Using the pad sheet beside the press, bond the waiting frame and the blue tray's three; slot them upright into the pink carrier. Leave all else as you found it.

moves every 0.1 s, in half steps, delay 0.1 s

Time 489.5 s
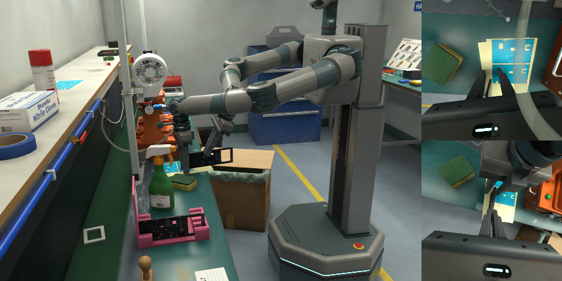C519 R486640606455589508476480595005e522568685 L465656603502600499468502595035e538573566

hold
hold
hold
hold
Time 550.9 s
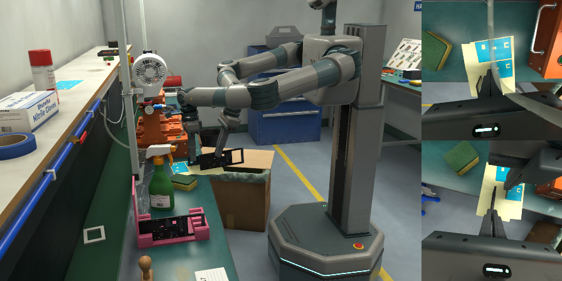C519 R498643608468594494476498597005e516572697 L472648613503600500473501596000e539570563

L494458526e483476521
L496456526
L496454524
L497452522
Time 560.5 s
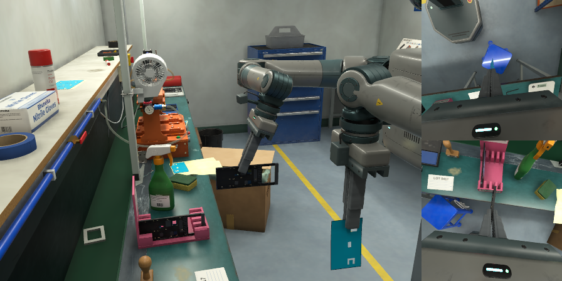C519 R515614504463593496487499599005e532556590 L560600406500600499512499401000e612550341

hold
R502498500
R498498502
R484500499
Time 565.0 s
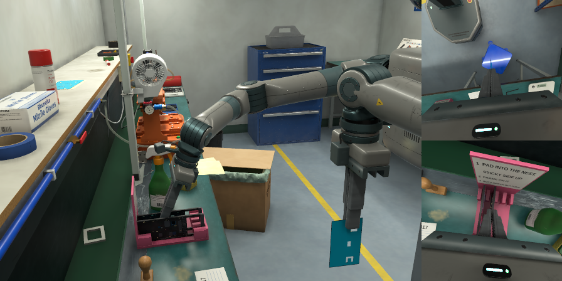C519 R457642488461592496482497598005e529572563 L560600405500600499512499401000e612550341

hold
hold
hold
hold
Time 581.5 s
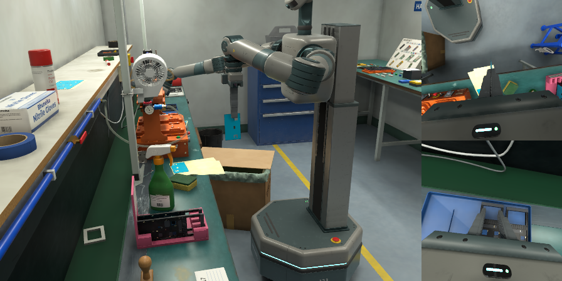C519 R395654844447584492486501599035e509580821 L515600599500600499512499401000e567551535

hold
hold
hold
hold
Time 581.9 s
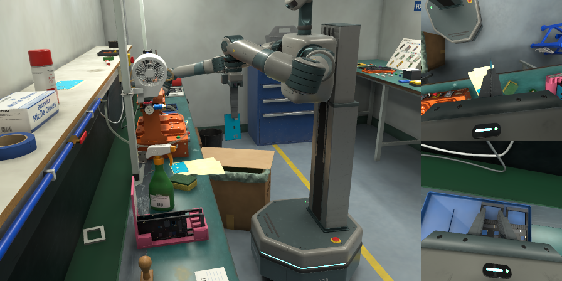C519 R395654844447584492486501599035e509580821 L515600599500600499512499401000e567551535

hold
hold
hold
hold
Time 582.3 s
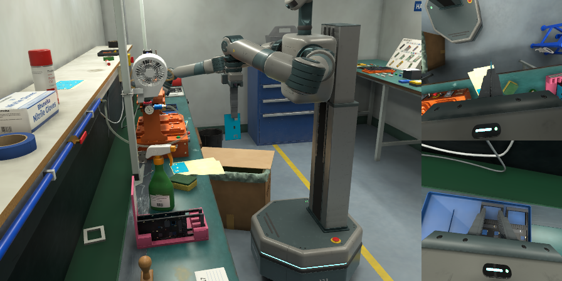C519 R395654844447584492486501599035e509580821 L515600599500600499512499401000e567551535

hold
hold
hold
hold
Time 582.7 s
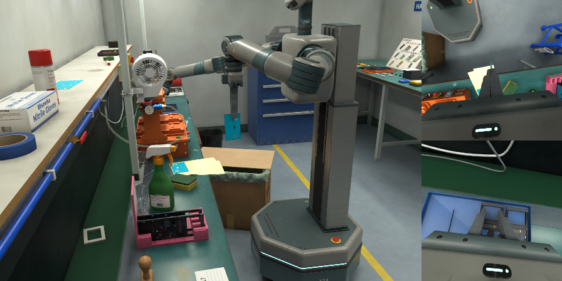C519 R395654844447584492486501599035e509580821 L515600599500600499512499401000e567551535

hold
hold
hold
hold
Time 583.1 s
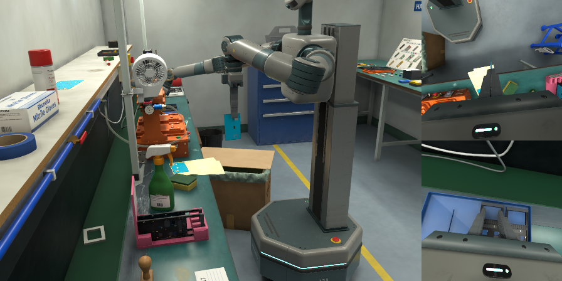C519 R395654844447584492486501599035e509580821 L515600599500600499512499401000e567551535

R504498500
R504484500
R506464498
R514442493500494500500
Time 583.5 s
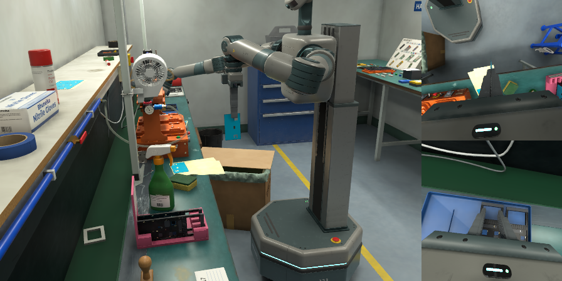C519 R395654844447585492486501599035e509580821 L515600600500600499512499401000e567551535

R529430484500484500500e540462551
R560440464500466500500
R590458444500450500500
R614474432500436500500
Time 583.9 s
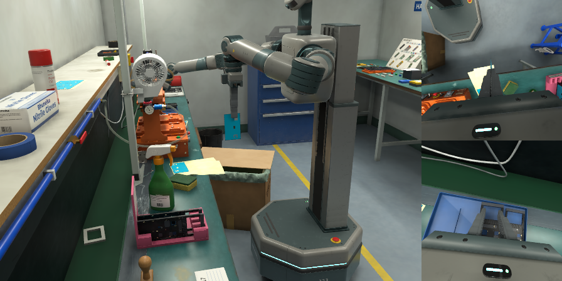C519 R398645842448585489479500598035e515575829 L515600600500600499512499401000e567551535

R621480426500430500500
R623482424500428500500
R619486424498426500500
R613492426498426500500
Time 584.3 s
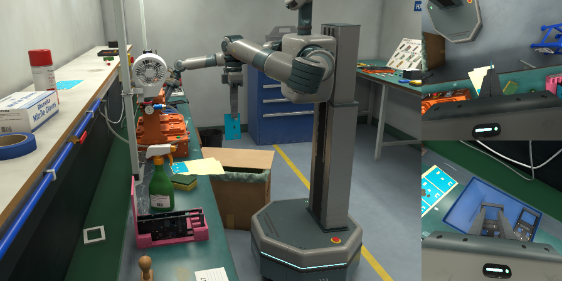C519 R415642831455585472447499585035e530573842 L515600600500600499512499401000e567551535

R605496429498426500500e531496520
R599504429498426500500e517498511
R592508432498426500500
R584514432498426498500
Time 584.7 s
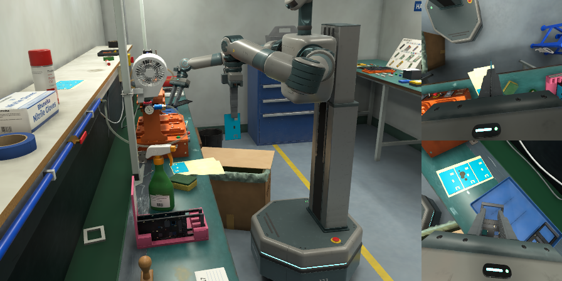C519 R432641820469585457418499557035e538572847 L515600600500600499512499401000e567551535

R578520435500428498500
R574522437500428500500
R572522439500430500500
R563520448500438500500
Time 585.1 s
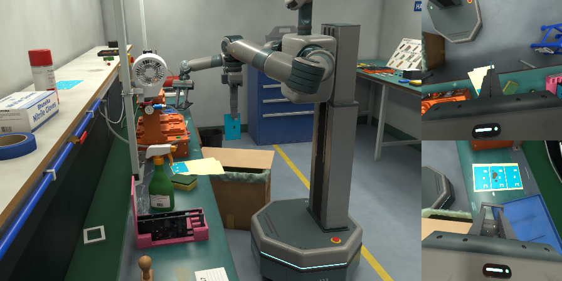C519 R445645810489585448402499521035e537573846 L515600600500600499512499401000e567551535

R549516461500450500500
R532510476500468500500
R517504487
hold
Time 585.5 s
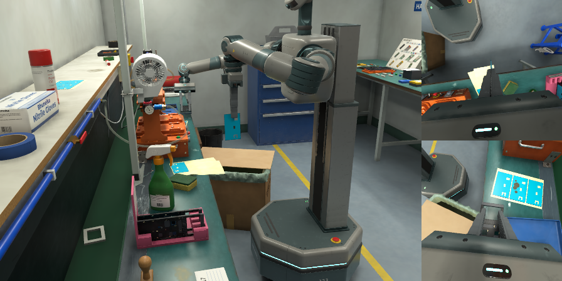C519 R453648803504585447400499491035e535576844 L515600600500600499512499401000e567551535

R504498498500498498500
hold
hold
R502498500500500500500
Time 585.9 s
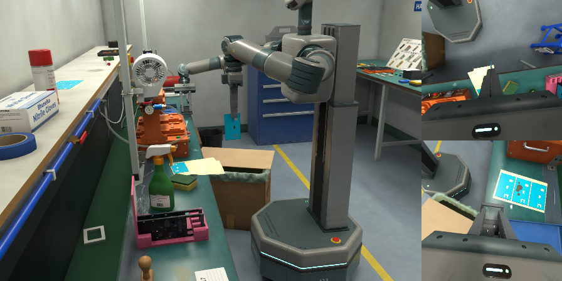C519 R454648802506585447401500488035e534576844 L515600600500600499512499401000e567551535

hold
hold
R502510498
R502522496
R504530496
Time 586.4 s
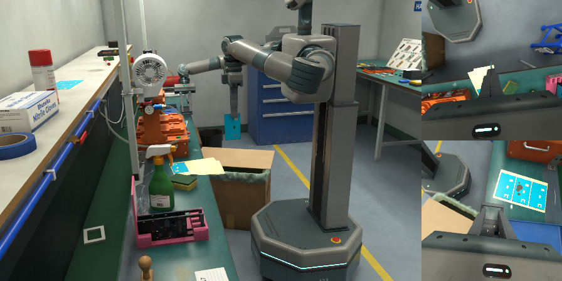C519 R454649802506585447401500488035e534576844 L515600600500600499512499401000e567551535

R504532496e489508493
R502528496
R502522498
hold
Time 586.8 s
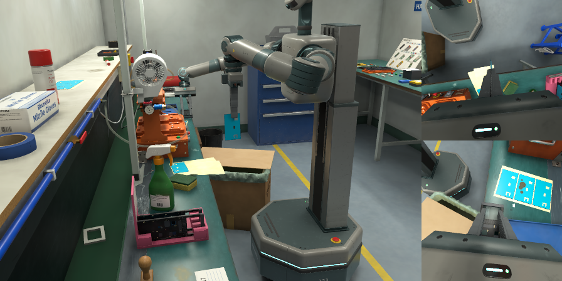C519 R454654801506584447401500488035e533578843 L515600600500600499512499401000e567551535

R502506500500500500490
R502500500500500500490
R502500500500500500490
hold
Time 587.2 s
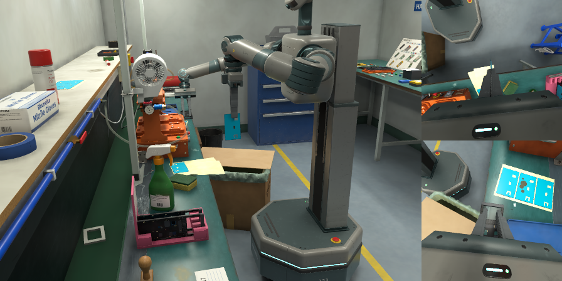C519 R454655801506584447401500488025e533578843 L515600600500600499512499401000e567551535

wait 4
R502496498
R502480498
R502462498502502500500
R500446498504518500500
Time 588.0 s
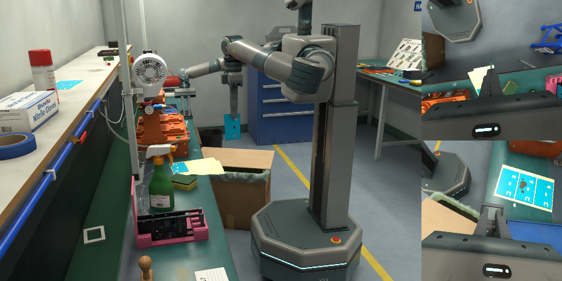C519 R454654801506584447401500488020e533578843 L515600600500600499512499401000e567551535

R498442496508540497500
R498450494512564495500
R495462492514584493500
R495472492516594493500
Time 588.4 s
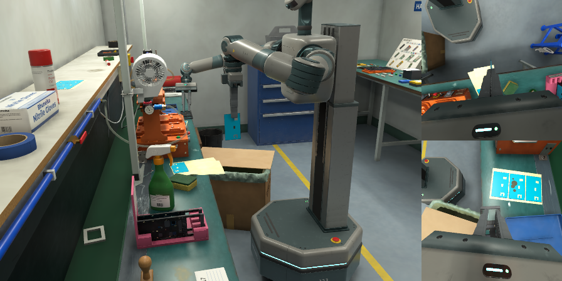C519 R454646801496587451401502511020e538573847 L515600600500600499512499401000e567551535

R495476492516596493500
R496478494516596493500
R496482496514598493500
R498486498511600491500e504486504
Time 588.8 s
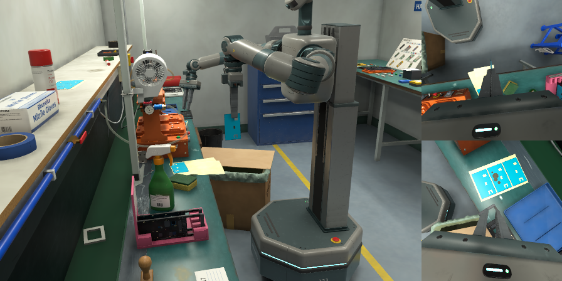C519 R452643800478592467420502559020e546569852 L515600600500600499512499401000e567551535

R498488502507604491500e490488497
R498490504505608490500
R498494506503612490500
R498496506503616490500
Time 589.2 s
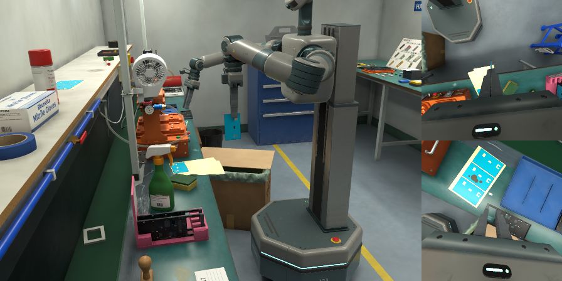C519 R452642800470594487465502593020e546567852 L515600600500600499512499401000e567551535

R500498506501622492500
R502498504502628494500
R506500504502634496500
R508500501502636498500
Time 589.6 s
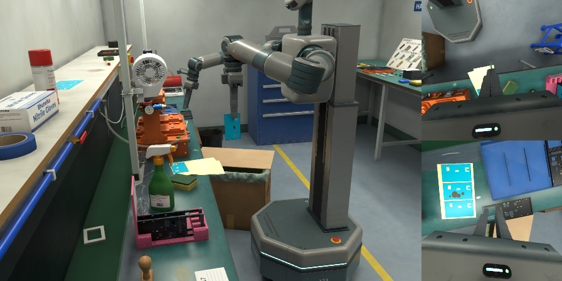C519 R452642801473596508530501595020e539569848 L515600600500600499512499401000e567551535

R510502499504636500500e426524447
R510502495504628502500e430522447
R512502493506616504500e436516450
R512500493504594504500
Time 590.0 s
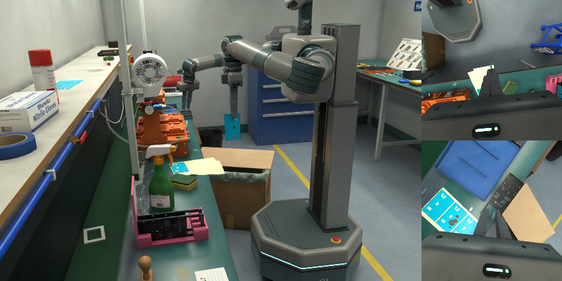C519 R453642801486596525586500551020e528572841 L515600600500600499512499401000e567551535

R510500493504570504500
R508498495502544502500
R504498498
R502498500500510500500
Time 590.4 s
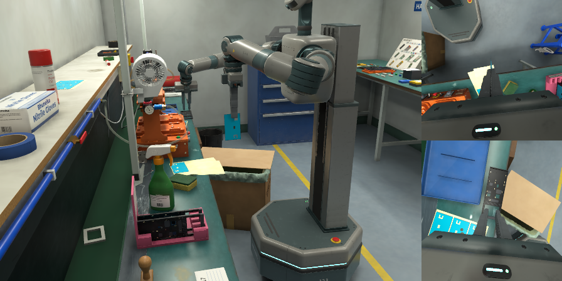C519 R454643800495595530599500515020e522574836 L515600599500600499512499401000e567551535

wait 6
R502500502
hold
hold
hold
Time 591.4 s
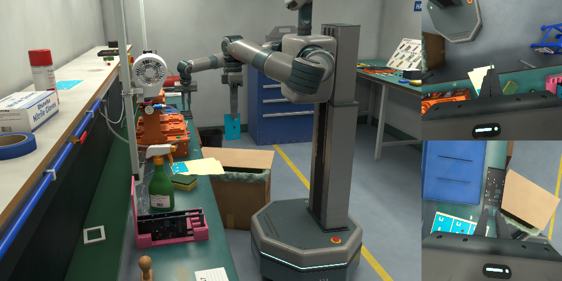C519 R454643800496595530599500513020e522575835 L515600600500600499512499401000e567551535

R502514500
R502530500
R502548498
R502556498
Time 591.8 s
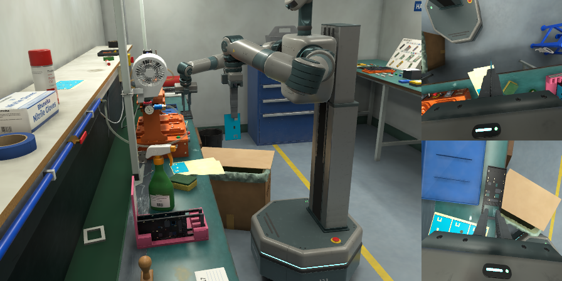C519 R454646800496595530599500513020e522575835 L515600599500600499512499401000e567551535

R502550498
R502540498
R502530500
R502524500
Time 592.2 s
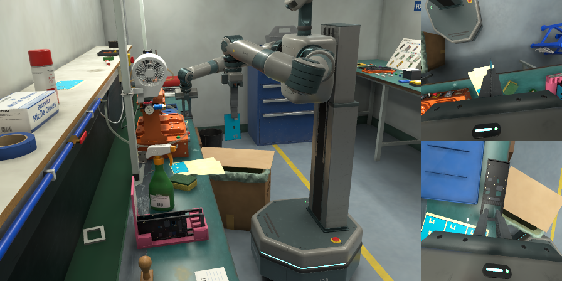C519 R454654800496595530599500513020e522579834 L515600600500600499512499401000e567551535

R502516500
hold
hold
R502502500502500500522
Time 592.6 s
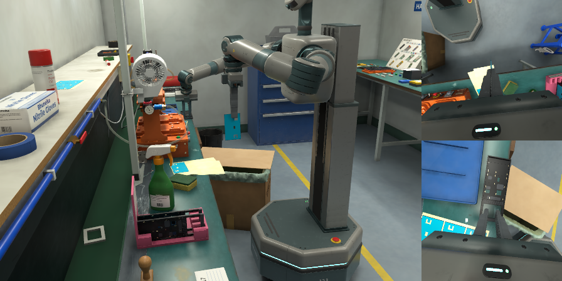C519 R454656800496595530599500513020e522580834 L515600599500600499512499401000e567551535

hold
hold
hold
hold
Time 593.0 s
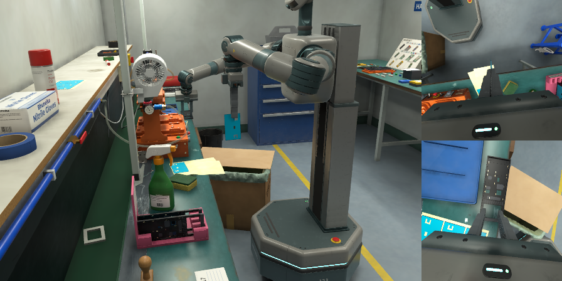C519 R455656800496595531599500513035e522581834 L515600599500600499512499401000e567551535

hold
hold
hold
hold
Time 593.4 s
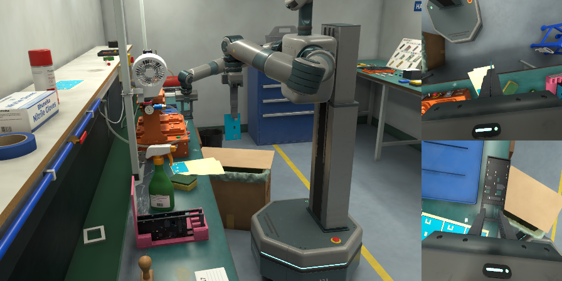C519 R455656800496595531599500513035e522581834 L515600599500600499512499401000e567551535

hold
hold
hold
hold
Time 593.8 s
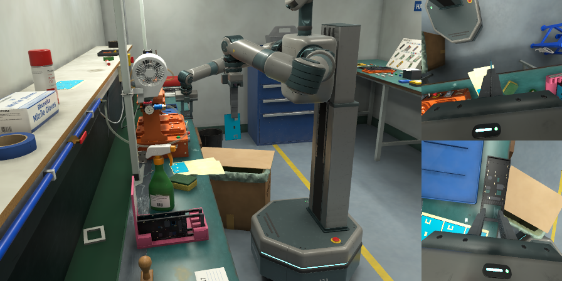C519 R455656800496595531599500513035e522581834 L515600599500600499512499401000e567551535

hold
hold
hold
hold
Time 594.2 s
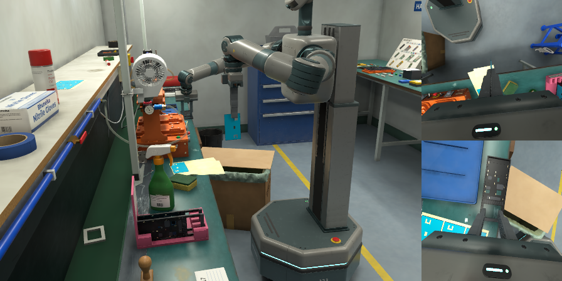C519 R455656800496595531599500513035e522581834 L515600599500600499512499401000e567551535

hold
hold
hold
hold
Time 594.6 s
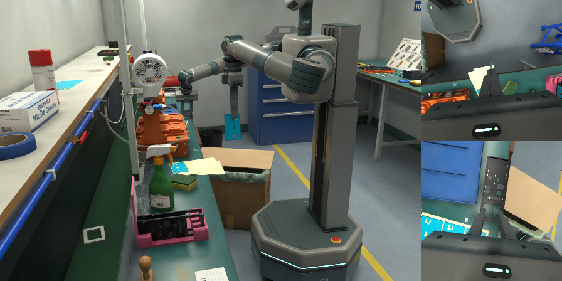C519 R455656800496595531599500513035e521581834 L515600599500600499512499401000e567551535

hold
hold
hold
hold
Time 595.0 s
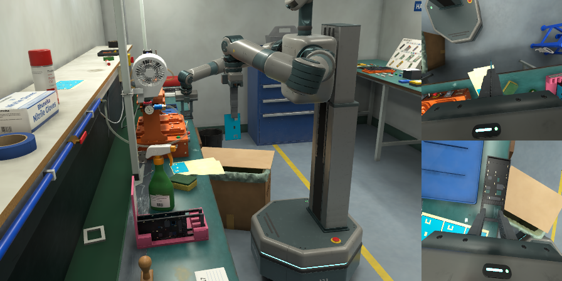C519 R455656800496595531599500513035e521581834 L515600599500600499512499401000e567551535

hold
hold
hold
hold
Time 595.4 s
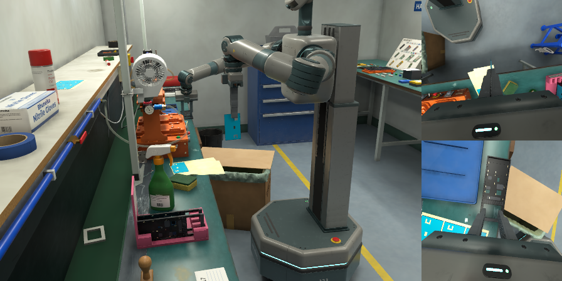C519 R455656800496595531599500513035e521581834 L515600599500600499512499401000e567551535

hold
hold
hold
hold
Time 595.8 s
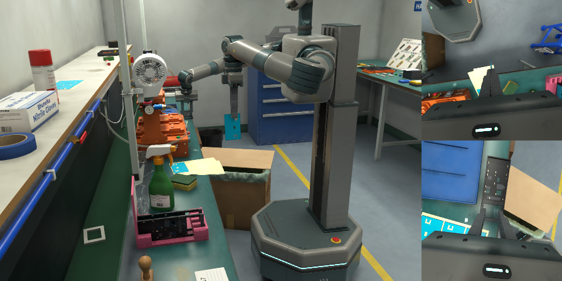C519 R455656800496595531599500513035e521581834 L515600599500600499512499401000e567551535

hold
hold
hold
hold
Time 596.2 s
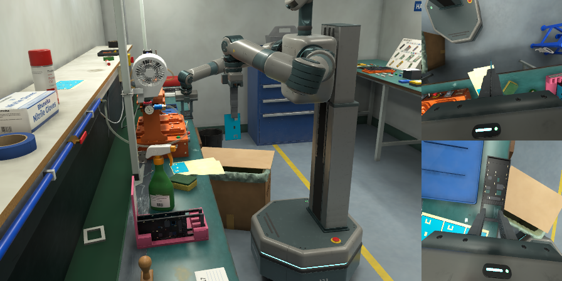C519 R455656800496595531599500513035e521581834 L515600599500600499512499401000e567551535

hold
hold
hold
hold
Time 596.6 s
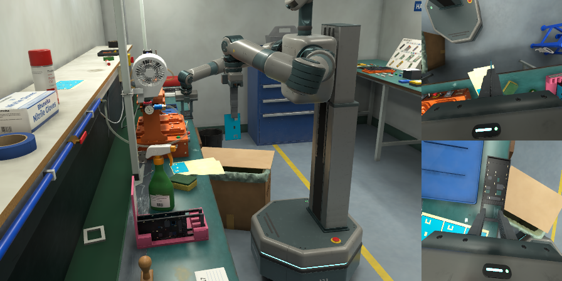C519 R455656800496595531599500513035e521581834 L515600599500600499512499401000e567551535

hold
hold
hold
hold
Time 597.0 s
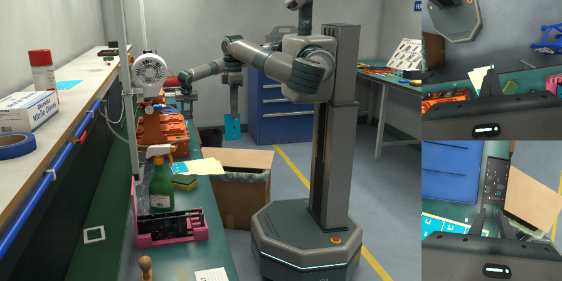C519 R455656800496595531599500513035e521581834 L515600599500600499512499401000e567551535

hold
hold
hold
hold
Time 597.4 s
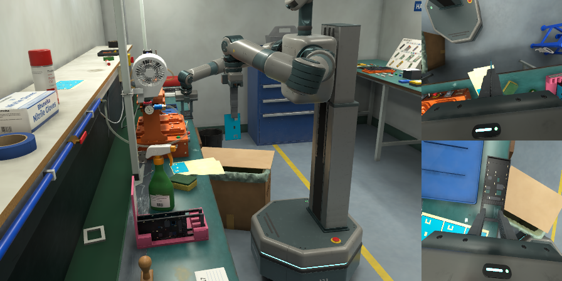C519 R455656800496595531599500513035e521581834 L515600599500600499512499401000e567551535

hold
hold
hold
R500500500
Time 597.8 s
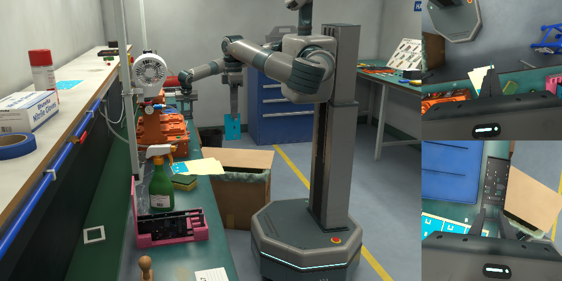C519 R455656800496595531599500513035e521581834 L515600599500600499512499401000e567551535

R500488500
R500474500
R500458500
R502448500
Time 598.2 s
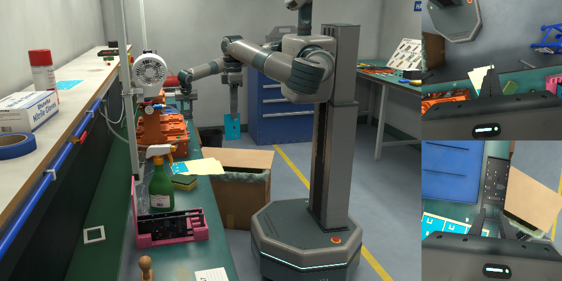C519 R454654800496595531599500513035e521580834 L515600600500600499512499401000e567551535

R504444500
R502444500
R502448500e496476502
R502456500
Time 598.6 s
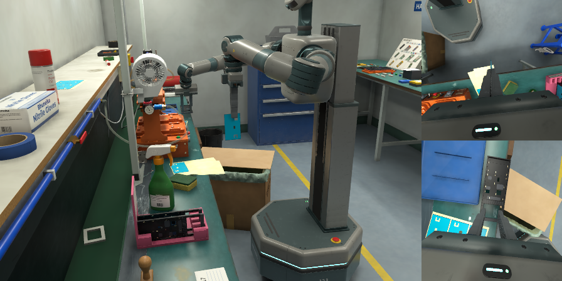C519 R454646800496595531599500513035e521577835 L515600599500600499512499401000e567551535

R502468500
hold
hold
hold
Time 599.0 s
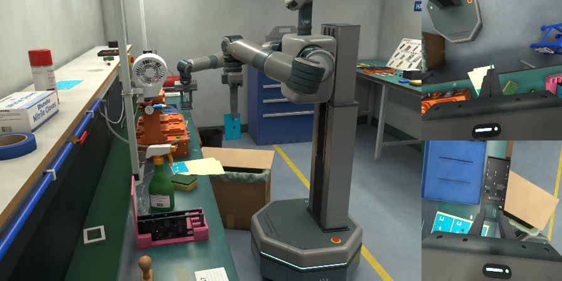C519 R454641800496595531599500513035e521574835 L515600599500600499512499401000e567551535

hold
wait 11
B498501500
B497503500
B496504500
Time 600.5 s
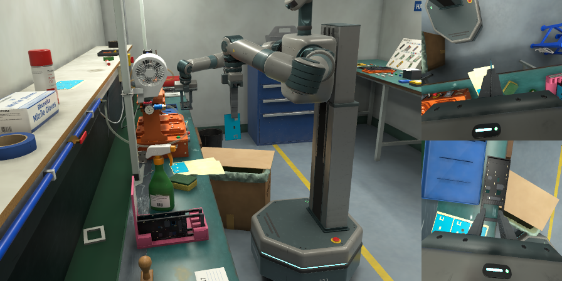C519 R455641800496595531599500513035e521574835 L515600599500600499512499401000e567551535

B495504500
B494504500
B493505500
B493506500
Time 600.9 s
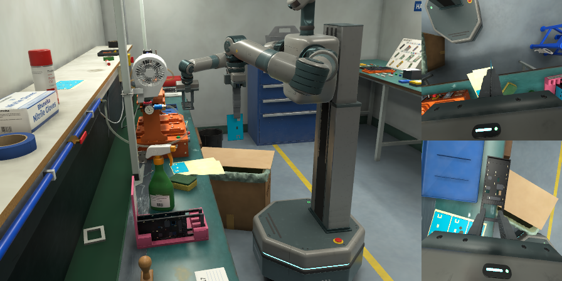C519 R457641798496595531599500513035e524574833 L518600598500600499512499401000e569551534

B492506500
B492506500
B492507500
B492507500
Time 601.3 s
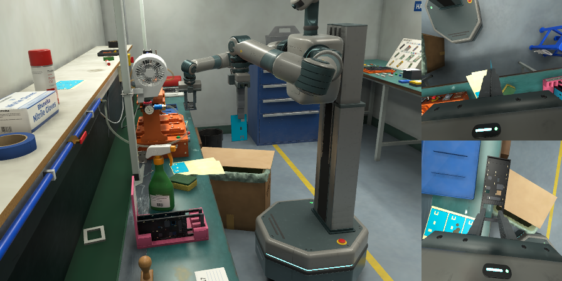C519 R461641796496595531599500513035e527574831 L522600596500600499512499401000e573551532

B492506500
B493506500
B493506500
B493505499
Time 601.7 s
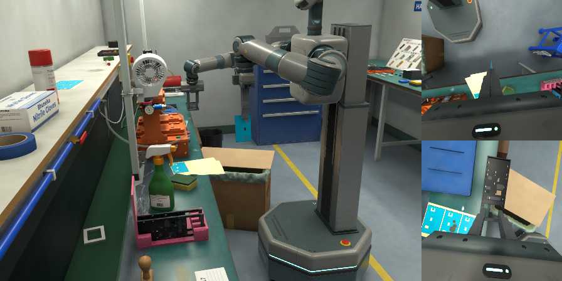C519 R465641793496595531599500513035e531574829 L525600593500600499512499401000e577551529

B494504500
B496504500
B497503500
B497502500
